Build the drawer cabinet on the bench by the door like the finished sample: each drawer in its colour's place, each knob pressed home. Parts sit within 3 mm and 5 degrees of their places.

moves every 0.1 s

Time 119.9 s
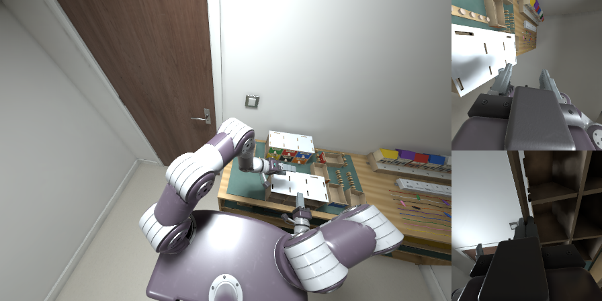C553 R606700324522499598500600501006e616636276 L583663339595531501530408475060e512580321

hold
hold
R499502498
R499506498
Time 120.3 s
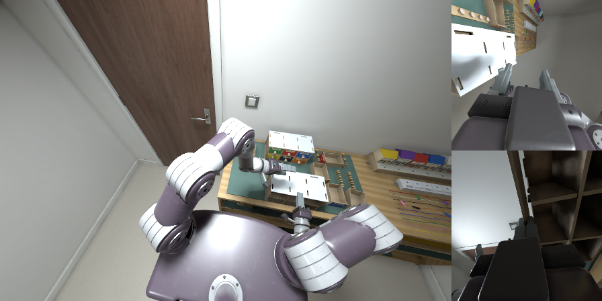C553 R606700324522499598500600501006e615637277 L583663339595531500530408475060e512580321

R499507498
R500506499
R499504499
hold
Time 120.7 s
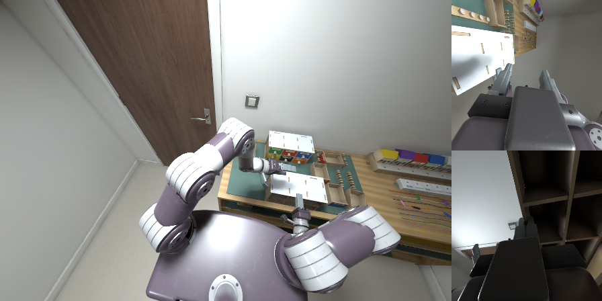C553 R606703324522498598501600502006e615639276 L583663339595531500530408475060e512580321

hold
hold
R499499499
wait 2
R499499499501500500500
